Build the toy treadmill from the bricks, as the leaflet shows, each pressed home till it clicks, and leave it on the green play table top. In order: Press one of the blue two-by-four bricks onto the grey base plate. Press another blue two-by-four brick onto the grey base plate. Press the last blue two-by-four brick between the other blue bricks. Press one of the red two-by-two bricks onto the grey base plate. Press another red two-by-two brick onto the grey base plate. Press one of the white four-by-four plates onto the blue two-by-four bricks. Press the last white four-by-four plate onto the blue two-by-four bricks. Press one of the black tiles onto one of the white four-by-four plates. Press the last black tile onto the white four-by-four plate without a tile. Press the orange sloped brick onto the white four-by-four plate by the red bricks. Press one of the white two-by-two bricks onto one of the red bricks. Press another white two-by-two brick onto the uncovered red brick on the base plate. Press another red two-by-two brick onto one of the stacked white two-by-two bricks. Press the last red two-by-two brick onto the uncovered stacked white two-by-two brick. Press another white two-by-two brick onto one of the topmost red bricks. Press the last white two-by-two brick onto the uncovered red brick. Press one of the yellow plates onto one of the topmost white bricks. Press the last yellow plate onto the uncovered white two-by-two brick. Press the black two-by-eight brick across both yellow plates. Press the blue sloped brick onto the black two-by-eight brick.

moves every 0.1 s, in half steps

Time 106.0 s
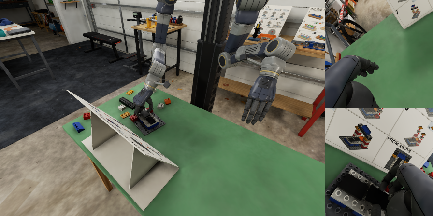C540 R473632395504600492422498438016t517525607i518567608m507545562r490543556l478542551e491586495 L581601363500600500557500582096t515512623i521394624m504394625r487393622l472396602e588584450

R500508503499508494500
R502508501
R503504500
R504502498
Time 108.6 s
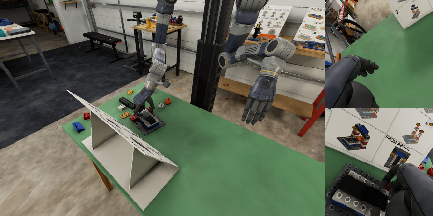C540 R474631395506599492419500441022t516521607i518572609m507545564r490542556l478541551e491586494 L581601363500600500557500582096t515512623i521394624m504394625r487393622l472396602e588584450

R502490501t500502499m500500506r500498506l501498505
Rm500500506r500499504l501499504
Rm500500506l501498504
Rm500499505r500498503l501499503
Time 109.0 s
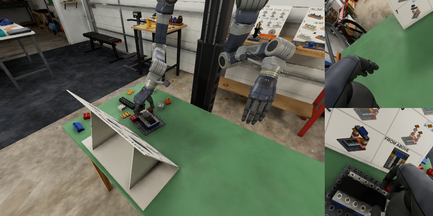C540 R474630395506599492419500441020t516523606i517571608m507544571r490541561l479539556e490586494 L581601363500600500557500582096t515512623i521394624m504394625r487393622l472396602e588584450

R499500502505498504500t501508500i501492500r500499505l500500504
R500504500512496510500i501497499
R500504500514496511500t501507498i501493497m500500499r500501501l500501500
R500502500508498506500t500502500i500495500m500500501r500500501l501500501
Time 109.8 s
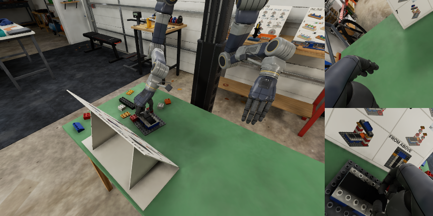C540 R473633395500600500421500439005t517532606i518561608m507543575r490540566l478539560e487585490 L581601363500600500557500582096t515512623i521394624m504394625r487393622l472396602e588584450

R502510504t501507497i502492496m500500498r500500498l500500498
R503512505501500498500t502513493i503487493m500500497r500500497l501500497
R501514506t501509496i501490496m500500497r500500497
R501514506i500497500m500500497r500500497l501501497
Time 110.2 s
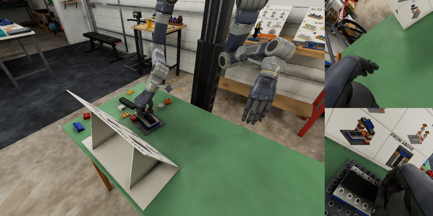C540 R474634395500600499421500439000t518540602i520552603m507543571r490540563l479539557e487585491 L581601363500600500557500582096t515512623i521394624m504394625r487393622l472396602e588584450

R502518507503500500500t500501501i499501502m500500497r500500497
R501524508504500498500t500499502i499503503m500500497r500500497l500500498
R501524508t500498502i499503503m500500497r500500497l500500498
Rt500497503i499504504m500500497l500500498
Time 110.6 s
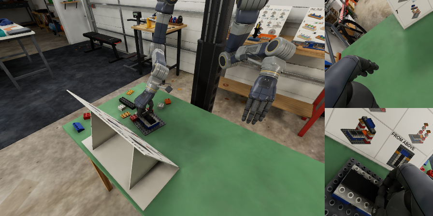C540 R474635395500600499421500439000t518540602i520553602m507544567r490540559l479540554e487585491 L581601363500600500557500582096t515512623i521394624m504394625r487393622l472396602e588584450

R501512506t500496504i499505505r500501499l500501499
R499494502502500501500m500501500r500502500
R498474499t500496503m500500502r500501502l500500502
R498454499i499504502m500500503r500500503
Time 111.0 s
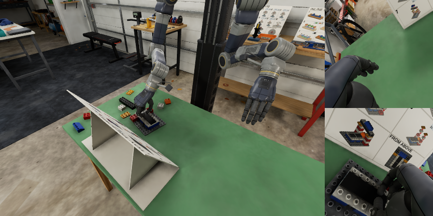C540 R473631395500600500421500439000t518537606i519557607m507544568r490541560l478540554e487585491 L581601363500600500557500582096t515512623i521394624m504394625r487393622l472396602e588584450

R499456502t499497501i499503501m499500506r500500504l500499504
R502478504m499500506r500500504l500500503
Rm500500502r500500502l500500502
Rm500500502r500500502l500500502
hold
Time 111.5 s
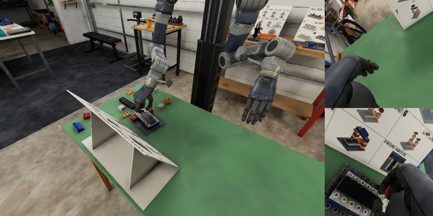C540 R473627395500600500421500439003t517534606i518560608m506543573r490541565l478540559e487585490 L581601363500600500557500582096t515512623i521394624m504394625r487393622l472396602e588584450

hold
Rr500499501l501499500
R502498501t501497504i499504506
Rt501486514i497518515
Rt501469518i496534516
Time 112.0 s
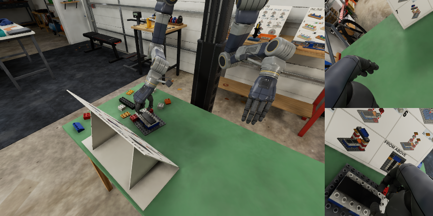C540 R473627395500600500421500439019t518524617i515574621m506543574r490540566l479539559e486584490 L581601363500600500557500582096t515512623i521394624m504394625r487393622l472396602e588584450

Rt499462511i498534508
Rt498472502i501524499l500500501
Rt497486498
Rt498493499
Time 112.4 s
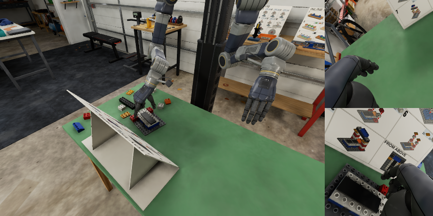C540 R473627395500600500421500439067t516491624i515604624m506543574r490540566l479539560e486584490 L581601363500600500557500582096t515512623i521394624m504394625r487393622l472396602e588584450

hold
hold
R515488523500504500500t500511502i500488502
R536478548500510500500t500518502i500482502
R560480575500518500500i500484501
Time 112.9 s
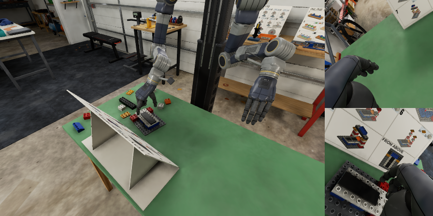C540 R477624400500600500419500441055t515498625i515594625m506543574r490540566l479539560e491586494 L581601363500600500557500582096t515512623i521394624m504394625r487393622l472396602e588584450

R575490595500526500500t500511500i500495500
R581502603500528500500t500504500i500496500e636494580
R581510603500530500500t500503500i500496500e639476583
R573516591500526500500t500512499i500485499m500500498r500501498l500500498
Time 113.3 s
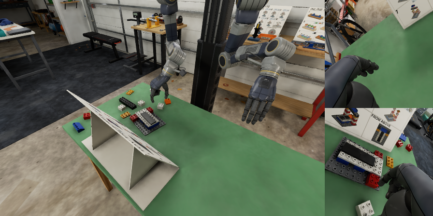C540 R494624421501600499409500459041t515508625i515585625m506543574r490540566l479539560e518584510 L581601363500600500557500582096t515512623i521394624m504394625r487393622l472396602e588584450

R557524575502518501500t500503500i500496500m500500499r499500500l500500499
R538530552502512501500t500498500i500503500m500500501r500500501
R523532532502508501500m500500501r500500501l500500501
R510522516
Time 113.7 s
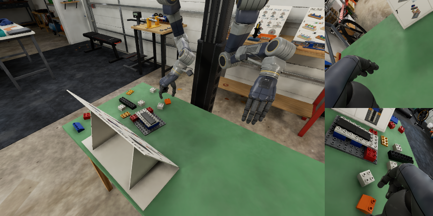C540 R503630433500600500405500469038t515510625i515583625m506543574r490540566l478539559e529579520 L581601363500600500557500582096t515512623i521394624m504394625r487393622l472396602e588584450

hold
hold
hold
R500514500t500509500i500491500
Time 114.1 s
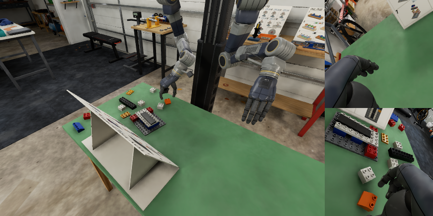C540 R503631433500600500405500469038t515510625i515583625m506544574r490540566l478539560e529579521 L581601363500600500557500582096t515512623i521394624m504394625r487393622l472396602e588584450

R500528497t500513500i500488500
R498528499500502500500t500512500i500488500
R498520499t500510500i500488500
R500510500t500509500i500495500
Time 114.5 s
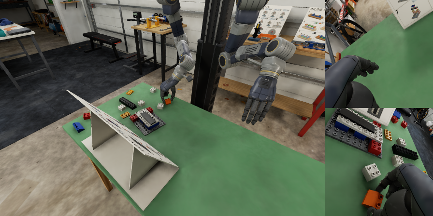C540 R503636433500600500405500470018t515523625i515569626m506543574r490540566l478539560e529579520 L581601363500600500557500582096t515512623i521394624m504394625r487393622l472396602e588584450

Rt500504500i500495500
R500500503t501511497i501488497m500500499r500500499l501500499
Rt502523492i503475491m500500497r500500497l501500497
R499492502t503529489i505470488m500500497
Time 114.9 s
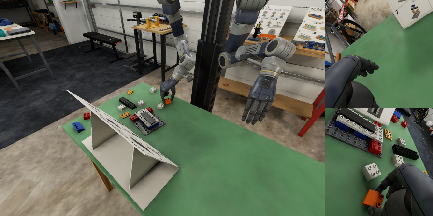C540 R503637433500600500405500470014t515526624i515566625m506543572r490540564l479539558e529579520 L581601363500600500557500582096t515512623i521394624m504394625r487393622l472396602e588584450

R500480500t503527490i505473489m500500497r500500497l501500497
R502466501t503530489i506470488m500500497r500500497
R500462503m500500497r500500497l501500498
R499474502m500500497r500500497l500500498
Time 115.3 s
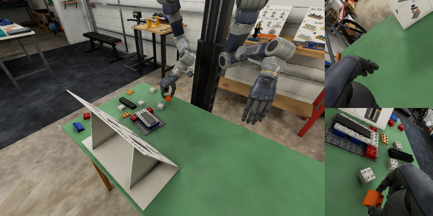C540 R503630433500600500405500470014t515526624i515566625m506544568r490540561l479539555e529579520 L581601363500600500557500582096t515512623i521394624m504394625r487393622l472396602e588584450

Rt502528490i505472489m500500497r500500497l500500498
Rt502526491i505474490m500500497l500501498
Rt502524492i504475491m500500497r500501498l500501498
Rt503524492i501474490
